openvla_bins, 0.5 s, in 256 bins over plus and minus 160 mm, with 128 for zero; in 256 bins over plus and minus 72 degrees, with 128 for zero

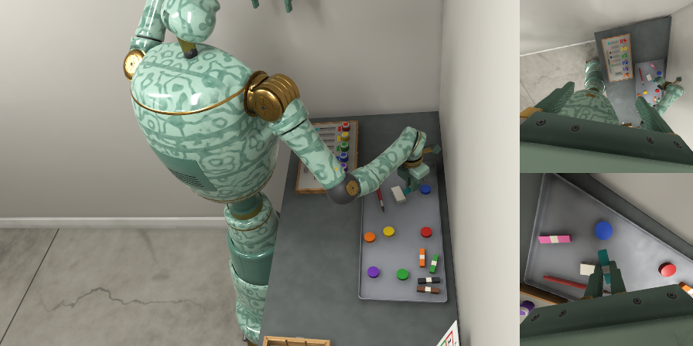R 500 42 1641, 22 66 72, 52 55 -66, 13. L 36 -505 1499, 23 66 72, 82 27 -51, 110. Base. Camera 1390, -23 -66 -72

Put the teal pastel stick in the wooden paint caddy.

68 63 191 113 81 76 17 128 128 128 128 128 128 255 128 128 128
